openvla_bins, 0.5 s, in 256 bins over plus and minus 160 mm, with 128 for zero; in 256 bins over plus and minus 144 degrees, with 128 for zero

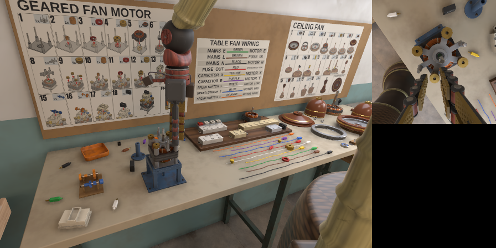R -30 37 620, -3 91 40, 7 -40 91, 25. Camera 459, 4 -91 -41

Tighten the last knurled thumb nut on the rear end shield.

129 127 128 130 86 109 48
